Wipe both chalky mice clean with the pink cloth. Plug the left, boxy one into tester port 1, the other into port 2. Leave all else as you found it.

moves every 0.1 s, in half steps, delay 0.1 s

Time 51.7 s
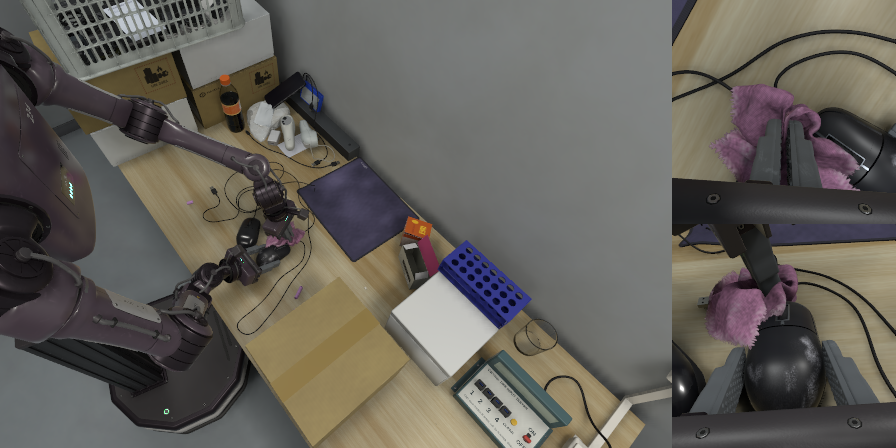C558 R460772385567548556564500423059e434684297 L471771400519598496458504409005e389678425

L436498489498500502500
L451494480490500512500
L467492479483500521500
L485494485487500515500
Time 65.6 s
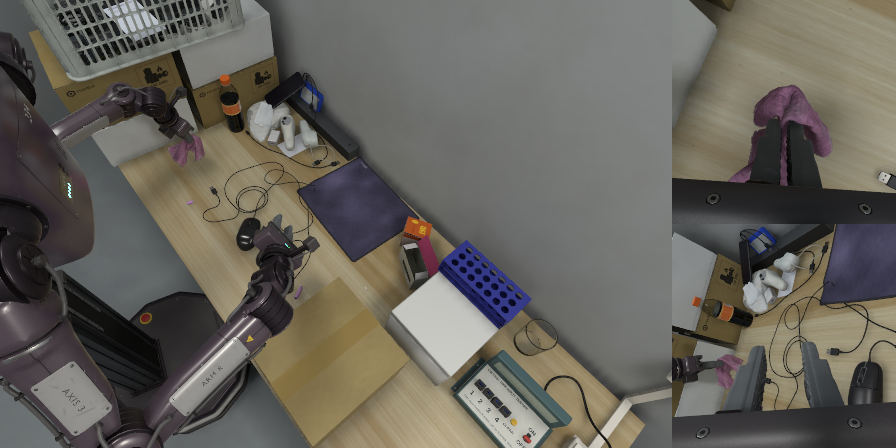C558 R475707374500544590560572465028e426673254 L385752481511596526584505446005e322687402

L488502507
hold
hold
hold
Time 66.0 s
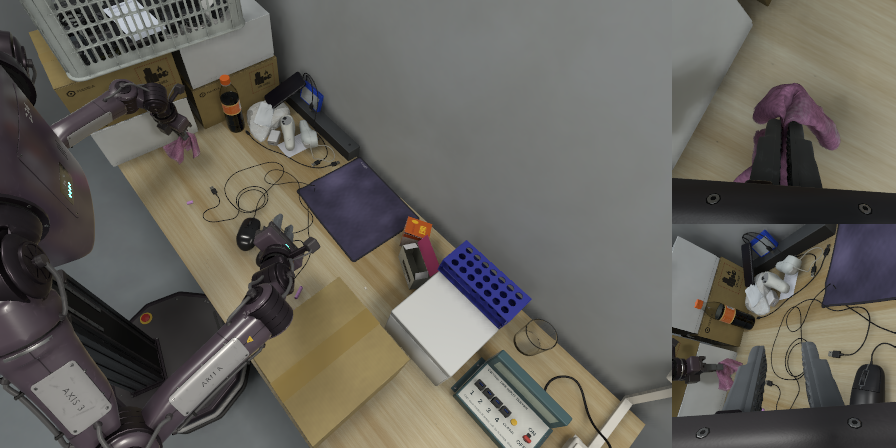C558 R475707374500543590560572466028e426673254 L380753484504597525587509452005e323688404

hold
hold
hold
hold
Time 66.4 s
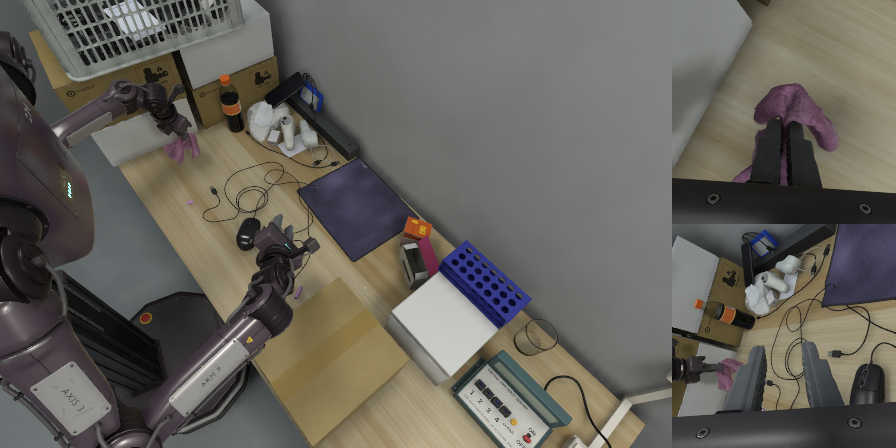C558 R475707374500543590560572466028e426673254 L380753484504597525587509452005e323688404

hold
hold
hold
hold
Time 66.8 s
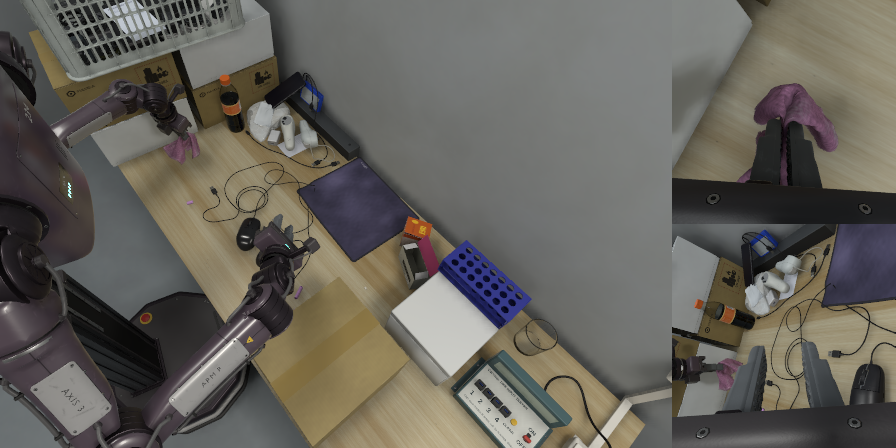C558 R475707374500543590560572466028e426673254 L380753484504597525587509452005e323688404

hold
hold
hold
hold
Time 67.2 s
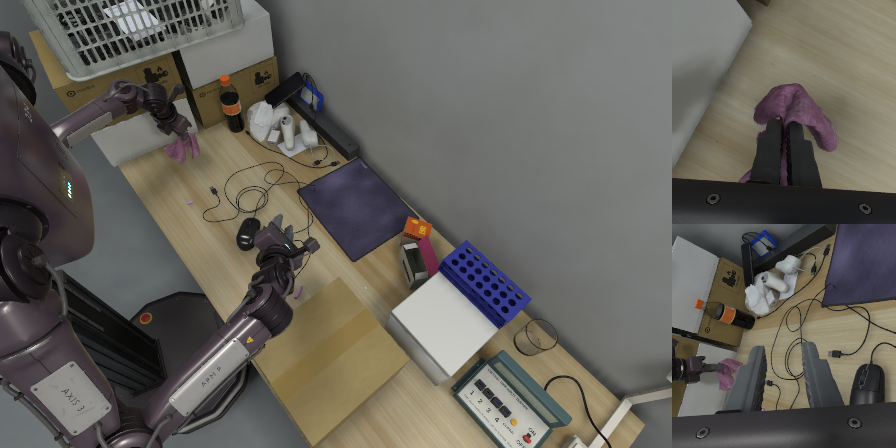C558 R475707374500543590560572466028e426673254 L380753484504597525587509452005e323688404

hold
hold
L487522513
L477546525
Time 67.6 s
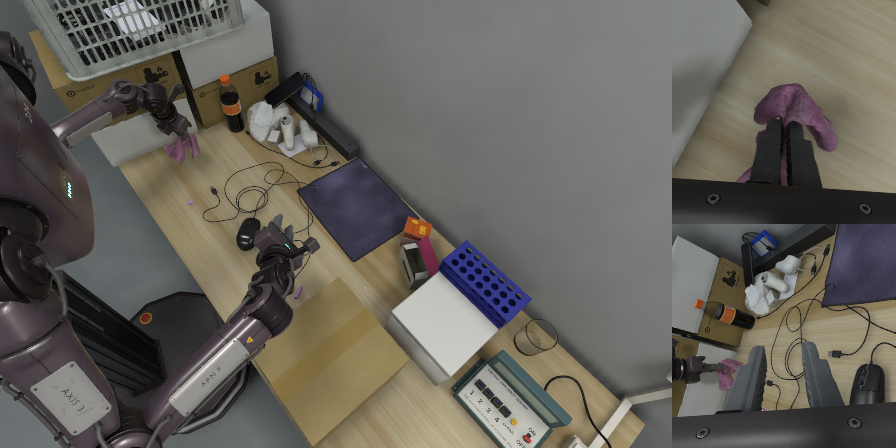C558 R475707374500543590560572466028e426673254 L380753484504597525587509452005e323688404

L479556521
L487552513
L494550506
L496546502
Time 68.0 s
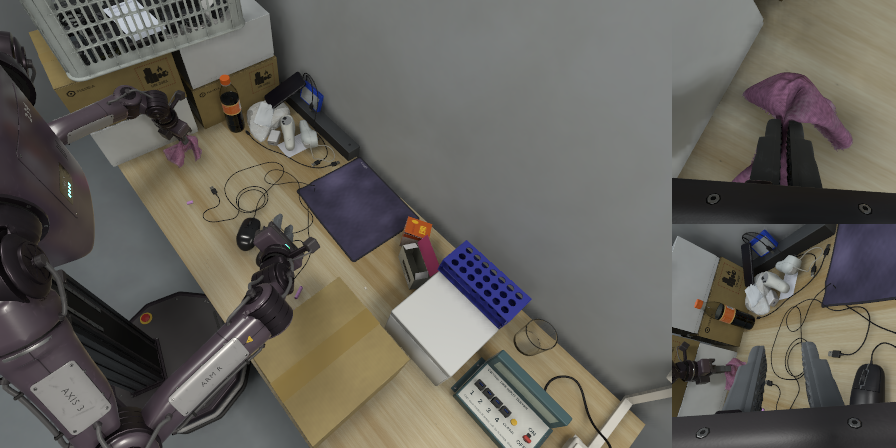C558 R475707374500543590560572465028e426673254 L376766489504597525587509452005e321686411

L498526500
hold
hold
L498498498
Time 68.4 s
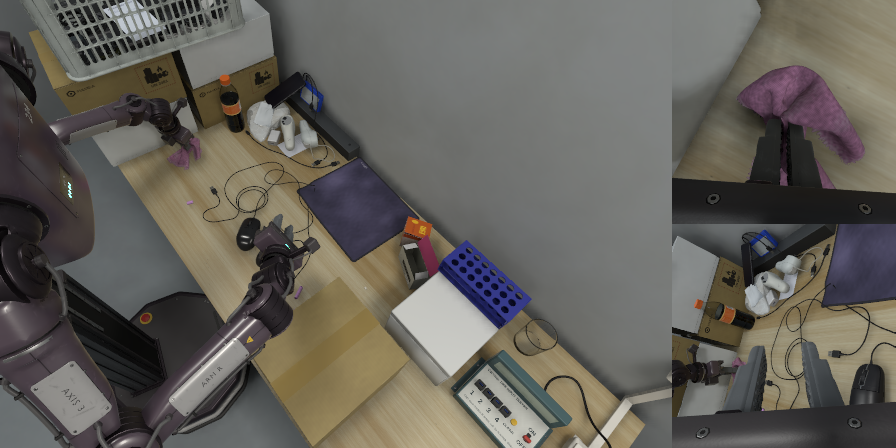C558 R475707374500543590560572466028e426673254 L376771489504597525587509452005e321685412

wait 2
L500500498500500500539
hold
L498498500
hold
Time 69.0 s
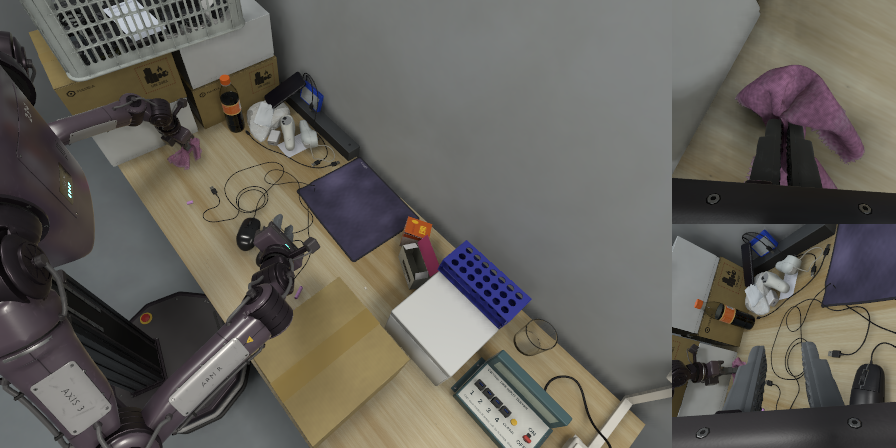C558 R475707374500543590560572466028e426673254 L376771489504597525587509452005e321686412

hold
hold
hold
hold
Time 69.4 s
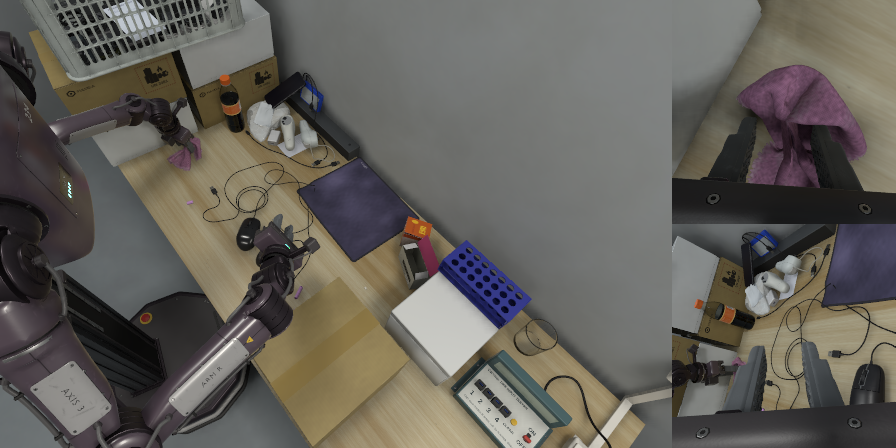C558 R475707374500543590560572466028e426673254 L376771489504597525587509452044e321685412

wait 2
L500454498
L500414494500502500496
L497424472496514504500
L496456444490526506493e507508470
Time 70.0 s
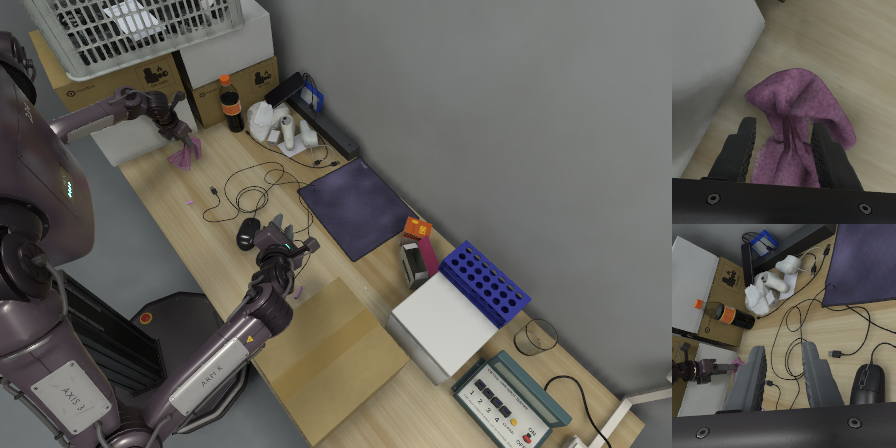C558 R475707374500543590560572465028e426673254 L377762489505597525587509451044e321686409

L501474418488530505500
L508484398490528506500
L513490390490526506500
L515494391490524506495
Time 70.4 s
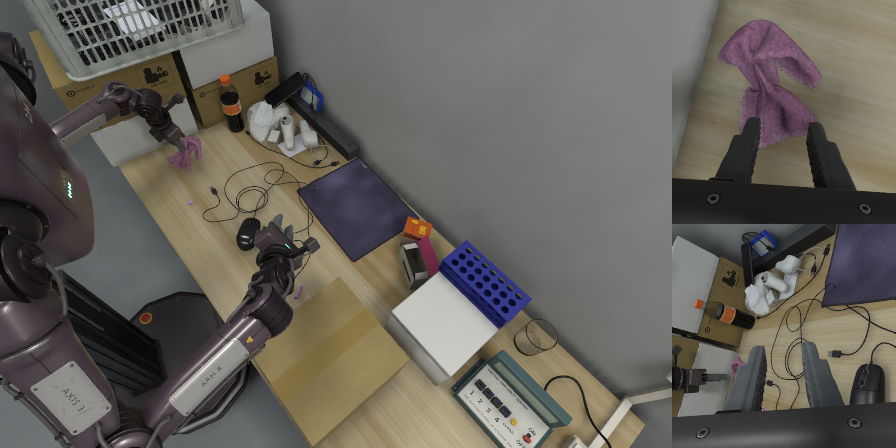C558 R475707374500543590560572466028e426673254 L377755473505598517575508434037e321687400

L516500393492522506500
L516504393492522504500
L518508393490524504500
L520512399488526505500
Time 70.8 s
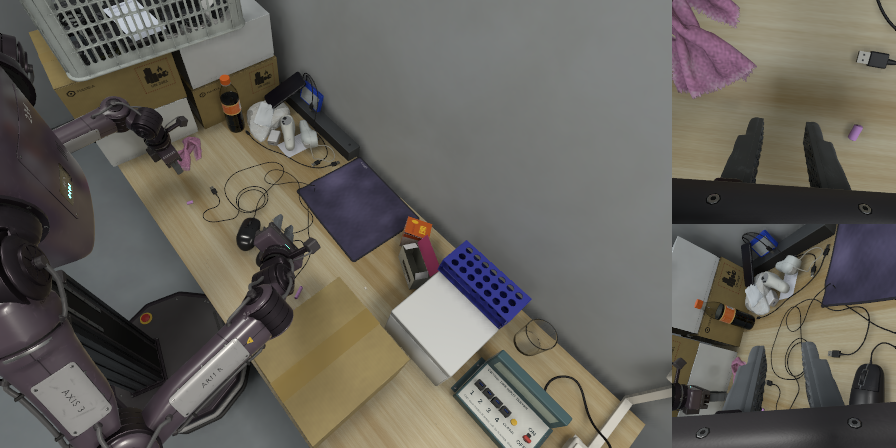C558 R475707374500543590560572466028e426673254 L381754449503599510562506422032e316684391

L519518417488530505500
L516522441488530505500
L509516468492518504500
L502506490
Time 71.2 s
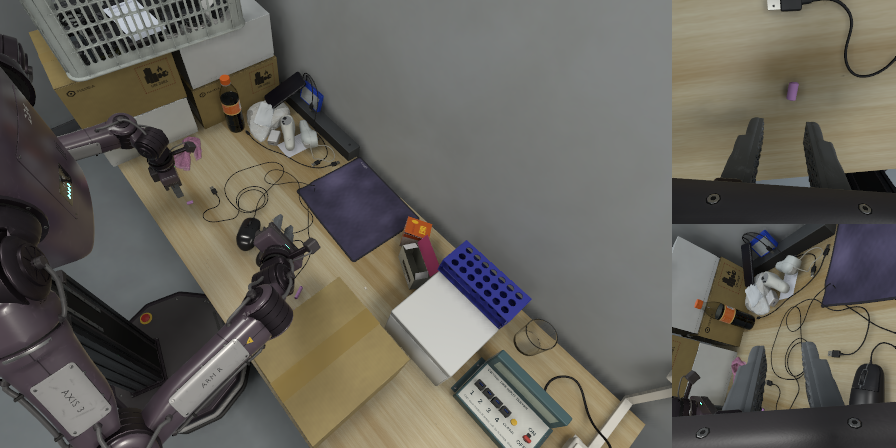C558 R475707374500543590560572466028e426673254 L386758431500600501543501410032e315683390

hold
hold
hold
hold
